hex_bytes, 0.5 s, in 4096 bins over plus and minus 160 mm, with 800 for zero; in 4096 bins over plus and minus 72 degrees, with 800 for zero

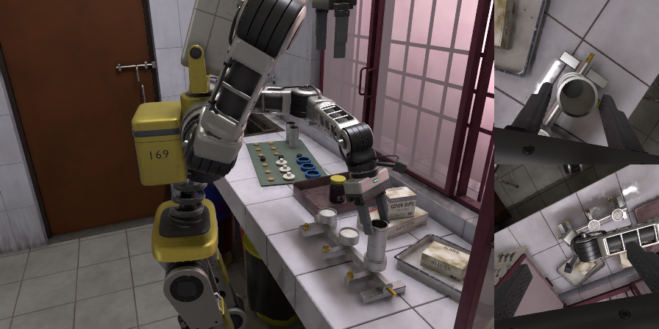R 162 110 832, 0 100 0, -12 0 99, 110. L 284 510 800, 23 94 -27, -76 0 -65, 55. Base. Camera 1506, -1 40 92, 100 4 0

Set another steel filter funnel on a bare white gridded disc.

8008008008008008000004C85445E185D7F66F07ED800800800
